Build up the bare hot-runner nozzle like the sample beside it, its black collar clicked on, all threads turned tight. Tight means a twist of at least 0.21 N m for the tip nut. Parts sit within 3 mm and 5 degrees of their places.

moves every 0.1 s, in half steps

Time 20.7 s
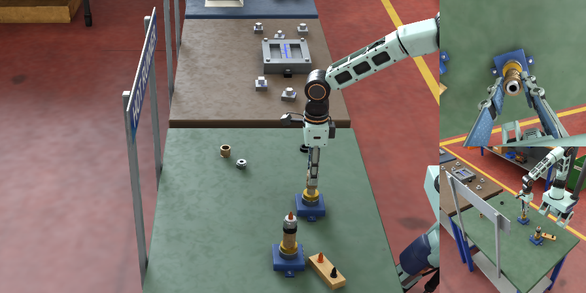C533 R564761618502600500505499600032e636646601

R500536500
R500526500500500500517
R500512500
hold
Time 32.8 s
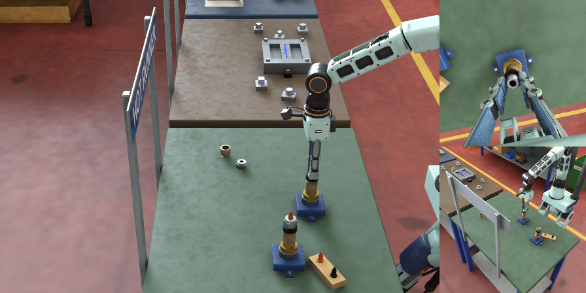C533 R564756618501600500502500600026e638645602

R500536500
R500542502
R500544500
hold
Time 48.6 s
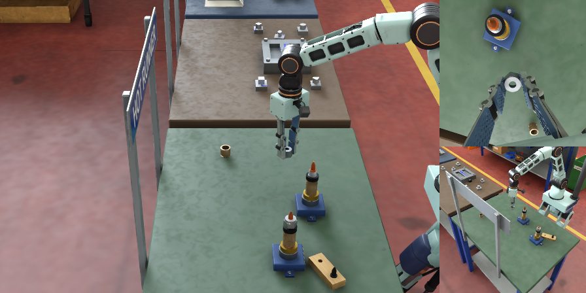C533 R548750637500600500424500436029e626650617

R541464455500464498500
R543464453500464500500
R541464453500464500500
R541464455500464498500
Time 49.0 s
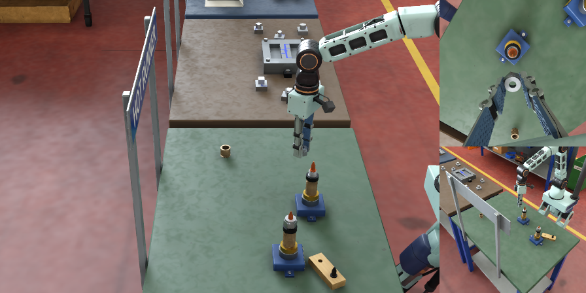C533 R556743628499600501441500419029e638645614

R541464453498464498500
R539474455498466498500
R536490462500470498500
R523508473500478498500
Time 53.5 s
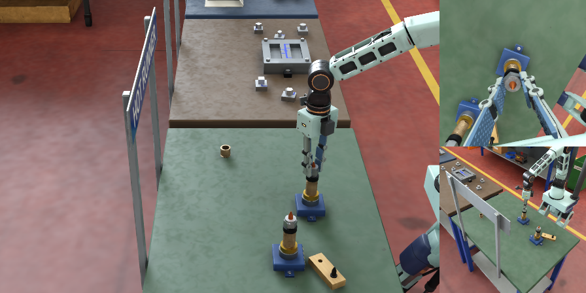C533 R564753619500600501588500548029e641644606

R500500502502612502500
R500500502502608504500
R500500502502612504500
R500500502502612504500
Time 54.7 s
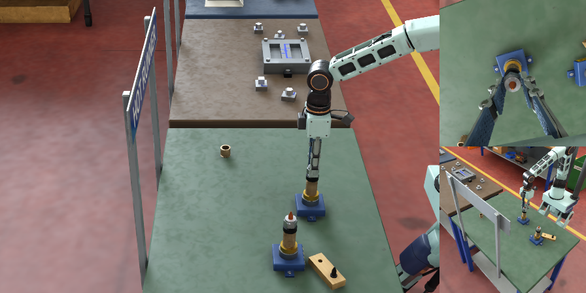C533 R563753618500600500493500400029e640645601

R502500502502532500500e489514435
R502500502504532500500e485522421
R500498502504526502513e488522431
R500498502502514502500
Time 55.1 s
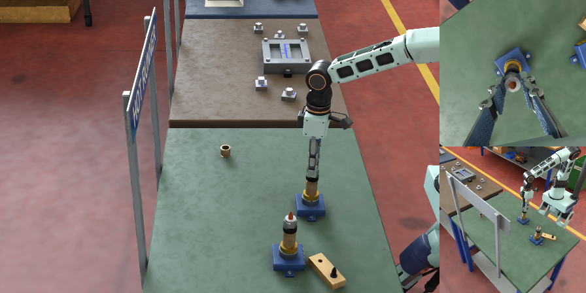C533 R563753618500600500470500405031e638648587

hold
hold
hold
hold
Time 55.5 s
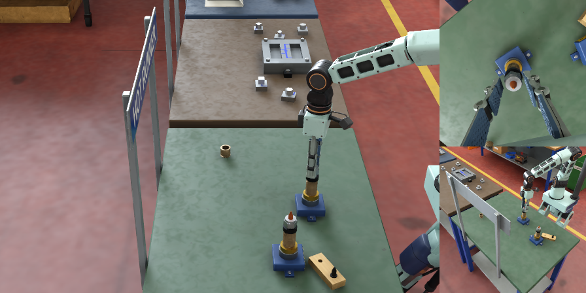C533 R564753619499600501469500405042e638649586

hold
R500500500502454498500e497504492
R500500500502406498500
R500500500500392498500
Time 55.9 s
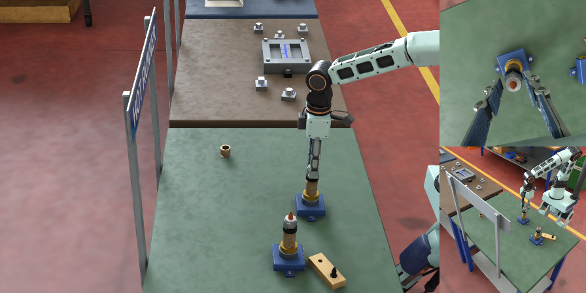C533 R563753618500600502503502400042e638649586

R502500502500392498500
R500500500500388498500
R500500498500388498500
R500500500500390498500
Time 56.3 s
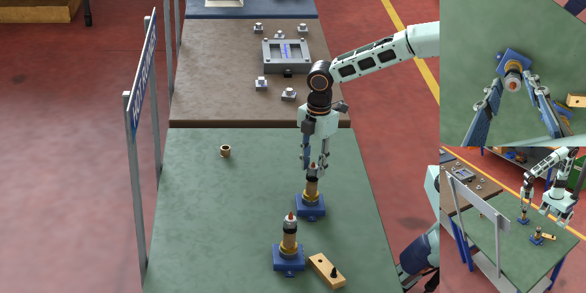C533 R564753619500600501576501435042e640646594

R500500500500390498500
R500500500500390498500
R500500500500392498500
R500500500500390498500
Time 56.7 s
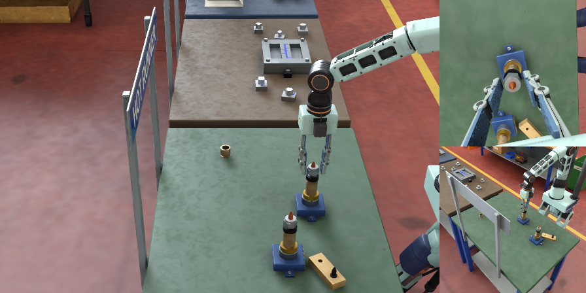C533 R564753619500600501599500513042e640645599

R500500500500390498500
R500500500500390498500
R500500500500392498500
R500500500500390498500
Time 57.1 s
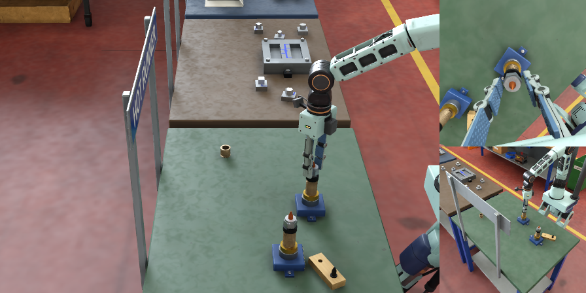C533 R564753619499600501556499583042e641644603

R500500500500390498500
R500500500500392498500
R500500500500392498500
R500500500500388498500
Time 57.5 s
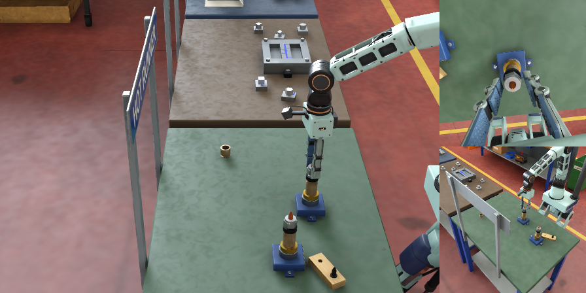C533 R564753619500600501477499597042e641644605

R500500500500388498500e500500502
R500500500500390498500
R500500500500392498500
R500500500500390500500
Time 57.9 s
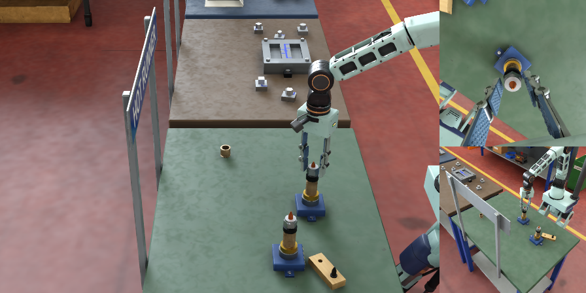C533 R564753619500600501417500556042e641644606

R500500500500392500500
R500500500500392498500
R500500500500388498500
R500502500500390498500
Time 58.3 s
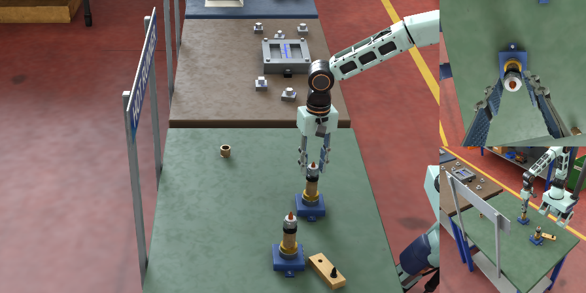C533 R564753619500600501406500467042e641644608

R500500500500390500500
R500500500500390500500
R500500500500398498500
R500500498500436498500
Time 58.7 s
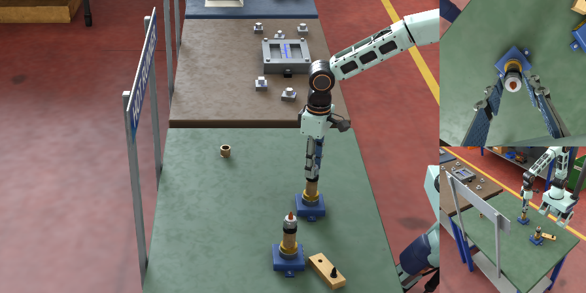C533 R564753619500600501460501408042e641644610

hold
hold
R500500502500500502460
R500500500500500500460
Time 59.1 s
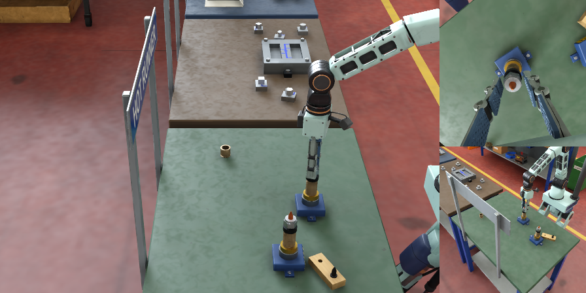C533 R564753619500600501469501405039e641644610

R500500500500502500461
hold
R500500500500500500500
hold
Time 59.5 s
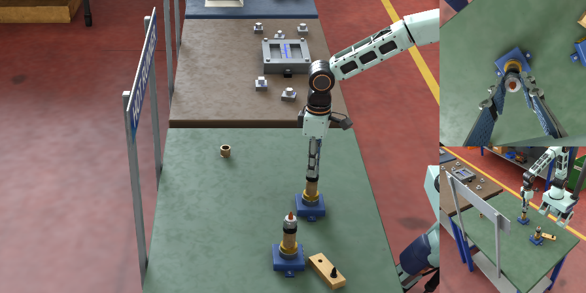C533 R564753619500600501469501405029e641644610

hold
hold
R500500500500546500500
R500500502500592502500
R500500502500610502500e498500486
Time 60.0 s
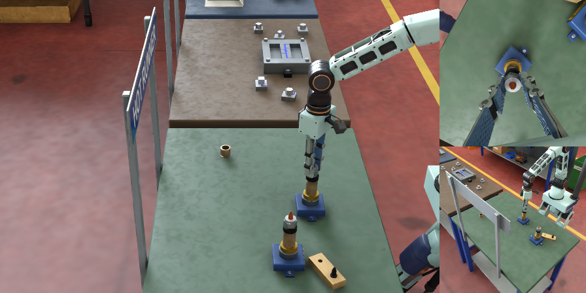C533 R564753619500600501439501421029e641644610

R500500502500610502500
R500500502502612502500
R500500502502610502500
R500500502502608504500
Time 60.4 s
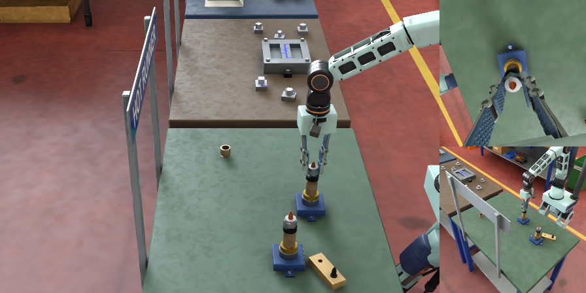C533 R563753618501600500400501503029e640644607

R500500502502610504500
R500500502502610504500
R500500502502610504500
R500500502502610504500
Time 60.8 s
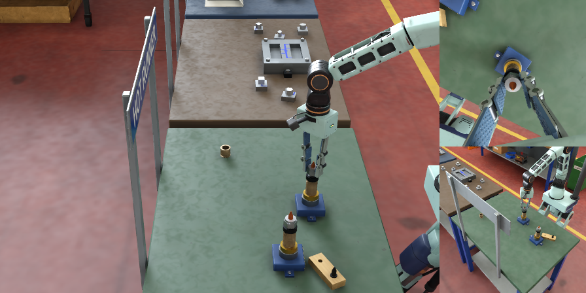C533 R563753618500600500435500576029e640644606

R500500502502610504500
R502500502502612504500
R502500502502610502500
R502500502502608502500
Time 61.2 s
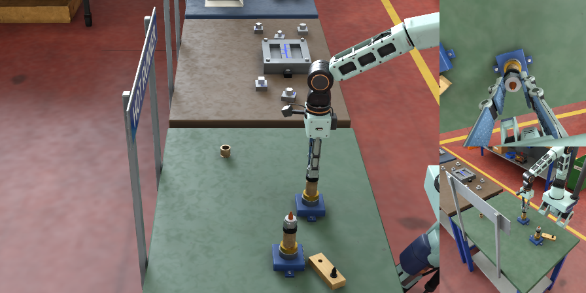C533 R563753619500600500513500599029e640644604

R502500502502612502500e500502482
R502500502502612502500
R502500502502608502500
R502500502502610502500
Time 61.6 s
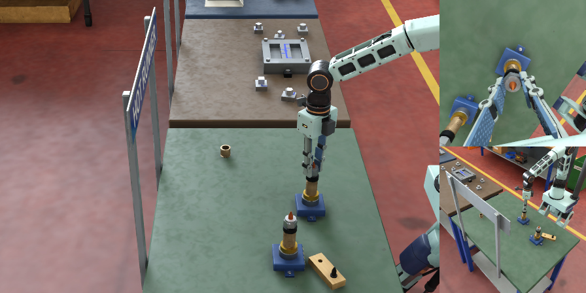C533 R563754619500600500583500556029e640645601

R502500502502610502500
R500500502502610502500
R500500502502610502500
R500500502502610504500
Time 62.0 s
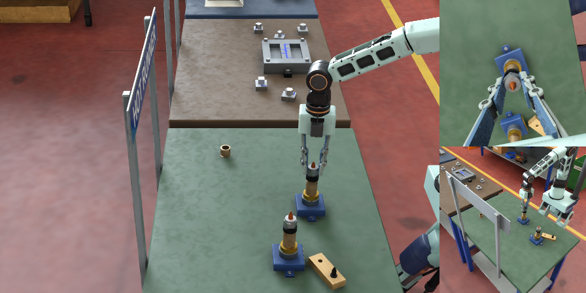C533 R564754619500600500599500487029e639645598

R500498502502610504500
R500498502502610504500e501504472
R500498502504610504500
R500498502504610502500
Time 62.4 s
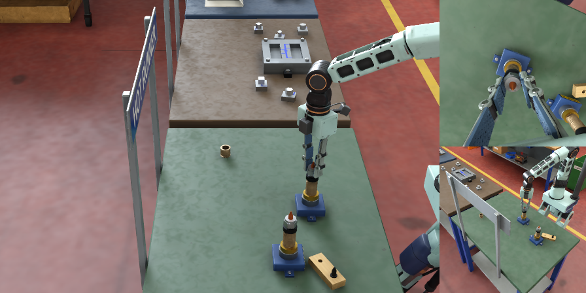C533 R564754618500600500548500412029e639647593

R500498502502612502500
R500498502504612504500
R500498502504602502513e488526431
R500498502504564502500
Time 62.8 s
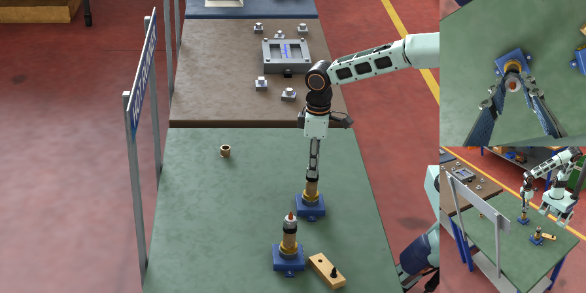C533 R564754618500600500473500404029e636650583

Re497514468
hold
R500498502502500500500
hold
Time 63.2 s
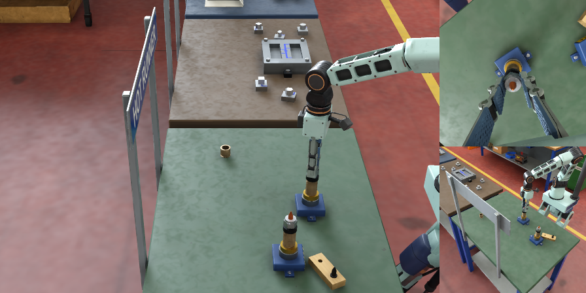C533 R564754619500600500468500405033e636652580

hold
hold
hold
hold
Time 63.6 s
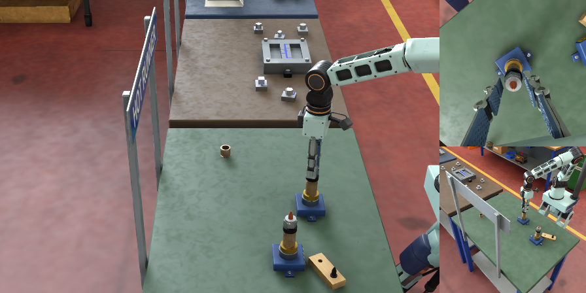C533 R564754619500600501468501405042e636652579

R500500500500452500500e500500500
R500500500500406498500
R500500500500392498500
R500500502500392498500
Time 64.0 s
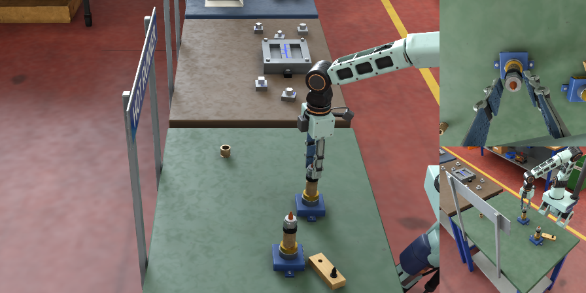C533 R564754619500600501533501406042e637650584

R500500500500390498500
R500500498500390498500
R500500500500388498500
R500500500500390498500
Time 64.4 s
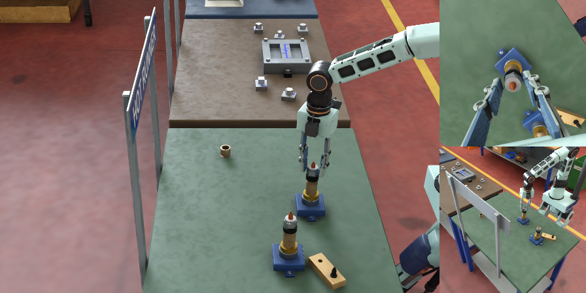C533 R564754619500600501593501462042e639647593

R500500500500390498500
R500500500500390498500
R500500500500390498500
R500500500500390498500
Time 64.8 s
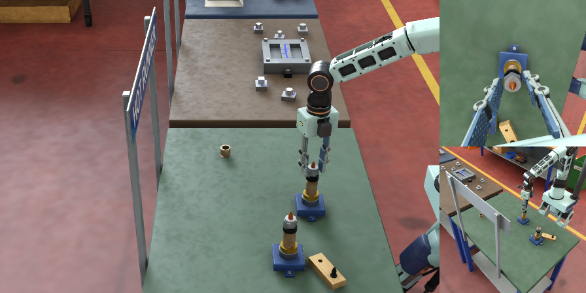C533 R564754619500600502590500543042e640645598

R500500500500390498500
R500500500500390498500
R500500500500392498500
R500500500500390498500
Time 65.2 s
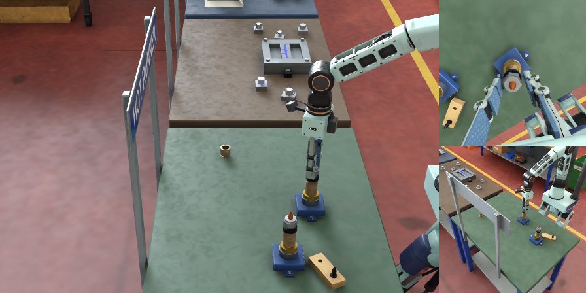C533 R564754619499600501528499596042e641645602

R500500500500390498500
R500500500500390498500e498500504
R500500500500388498500
R500500500500390498500
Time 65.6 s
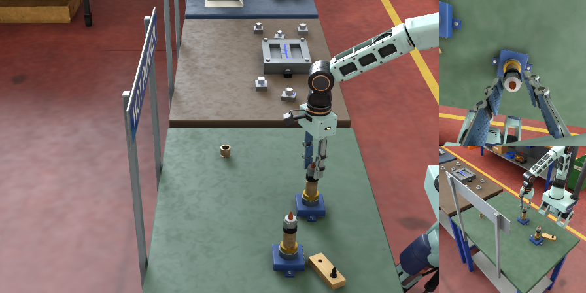C533 R564754619500600501448499585042e641644604

R500500500500392498500
R500500500500390498500
R500500500500390498500
R500500500500392498500
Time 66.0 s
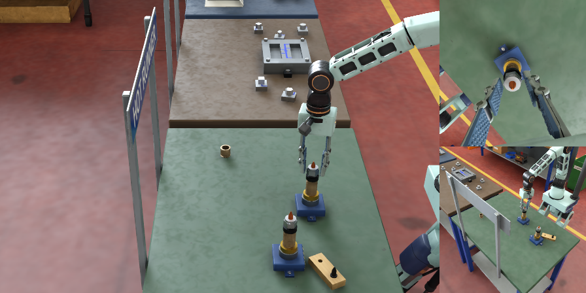C533 R564754619500600501402500519042e641644606

R500500500500390500500
R500500498500388500500
R500500500500392498500
R500500500500388498500
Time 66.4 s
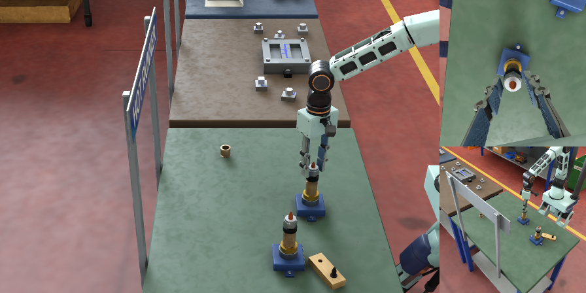C533 R563753619500600501420500440042e641644608

R500502500500388498500
R500500500500396500500e500500498
R500500500500436500500
hold
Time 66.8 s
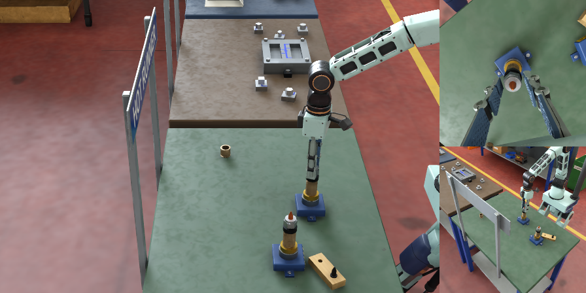C533 R564754619500600501469501405042e641644608

hold
R500500500500500500460
R500500500500500500460
R500500500500500500460
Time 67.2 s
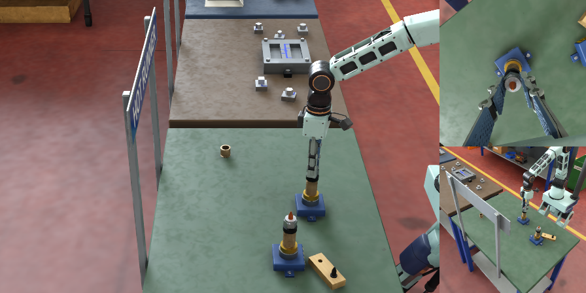C533 R564754619500600501469501405030e641644608

hold
hold
hold
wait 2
R500500500500548500500
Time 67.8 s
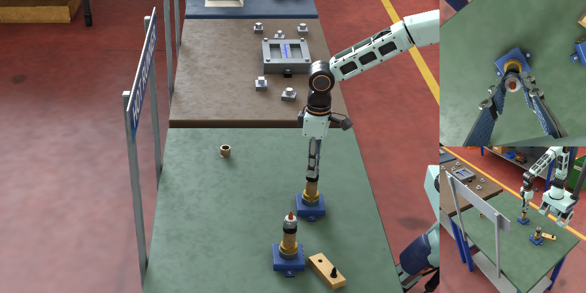C533 R564754619500600501469501405029e641644608

R500500500500594502500
R500500502500608502500
R500500502500610502500
R500500502500610502500
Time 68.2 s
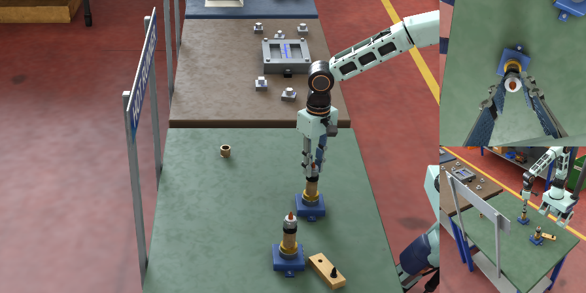C533 R564754619500600501412500453029e641644607

R500500502500610502500
R500500502502612502500
R500500502502610504500
R500500502502610504500
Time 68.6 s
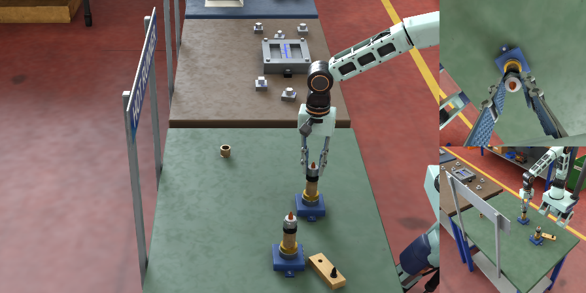C533 R563754619500600501406500535029e640644606

R500500502500608502500
R500500502502612504500
R500500502502610504500
R500500502502608504500e502502486
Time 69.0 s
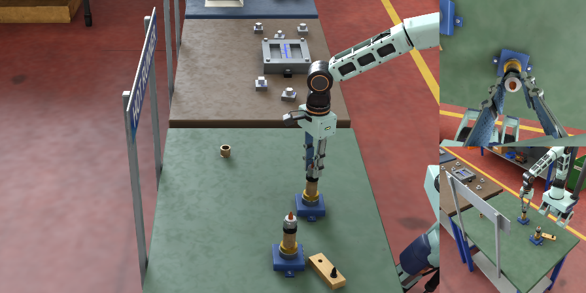C533 R563754619500600500463500593029e640644604

R500500502502608504500
R500500502502610502500
R500500502502610502500
R500500502502612502500
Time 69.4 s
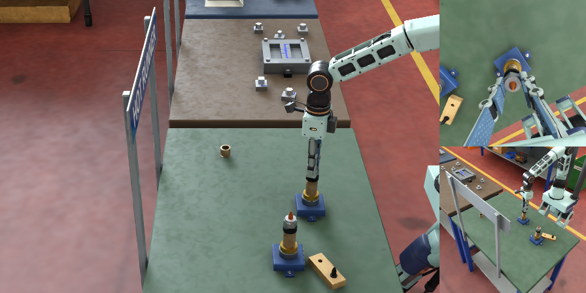C533 R564754618500600500544500590029e640645601

R500500502502610502500
R500500502502608504500
R500500502502610504500e502502478
R500500502502610502500
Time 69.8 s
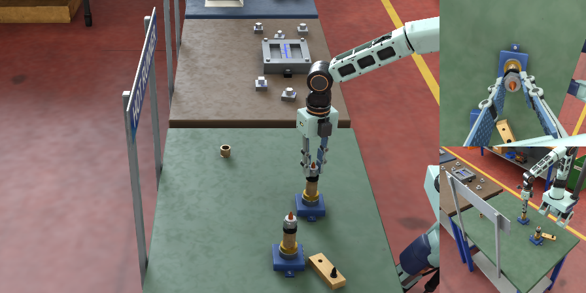C533 R564754618500600500596500528029e639645598

R500500502502610502500
R500500502502610502500
R500498502502612504500
R500498502502610504500
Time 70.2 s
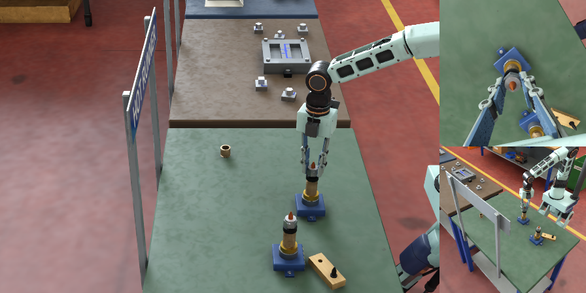C533 R563754618500600500585500447029e638647593

R500498502502610504500
R500498502504610504500
R500498502504610504500e495516452
R500498502504610502500
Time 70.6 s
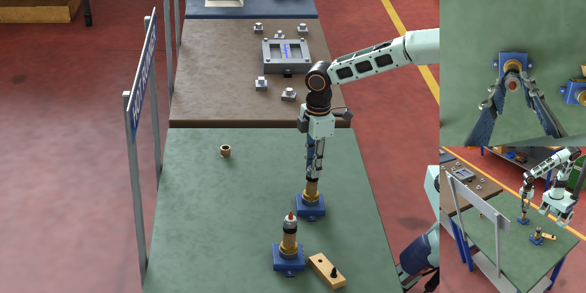C533 R564754618500600500518500402029e637649585

R500498504504602502513e484532429
R500498504504562502500
R500498502504522502500
Re499506488
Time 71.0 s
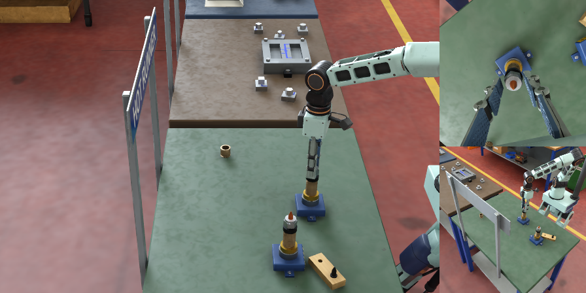C533 R564754619499600501469501405042e635653576

hold
R500502498500500500500
hold
hold
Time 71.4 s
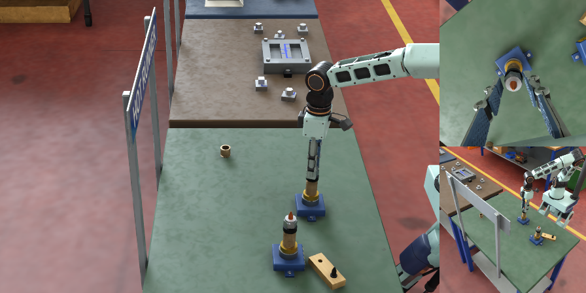C533 R564754619499600501469501405042e635654575

hold
R500500500500454498500
R500500500500406498500
R500500502500390498500
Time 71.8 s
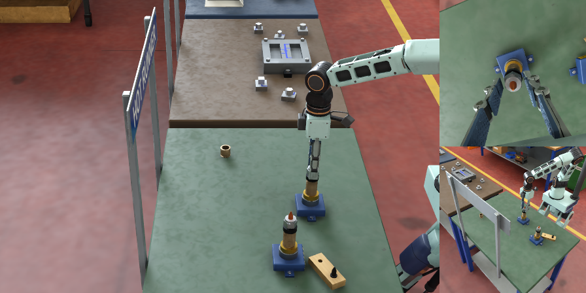C533 R564754618500600501492501400042e636651580

R502500500500390498500
R500500498500390498500
R500500500500388498500
R500500500500390498500
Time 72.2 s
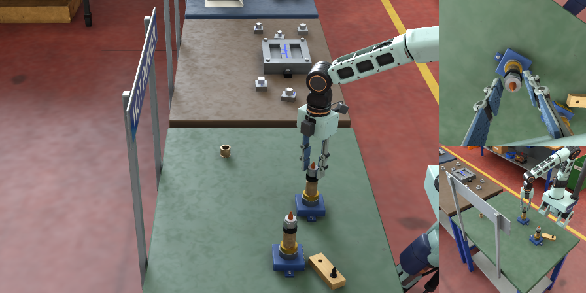C533 R564754619500600501576501435042e638647590

R500500500500390498500
R500500500500392498500
R500500500500392498500
R500500500500392498500e504496516
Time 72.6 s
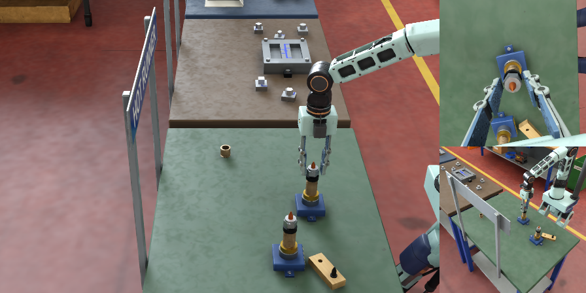C533 R564754619500600501600500503042e639646597

R500500500500390498500
R500500498500390498500
R500500500500390498500
R500500500500390498500
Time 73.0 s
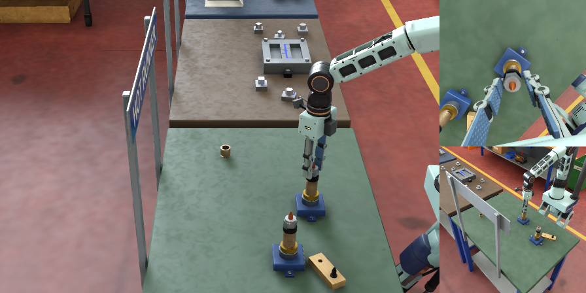C533 R564754619500600501557499582042e640645600

R500500502500388498500
R500500500500392498500
R500500500500392498500
R500500500500390498500
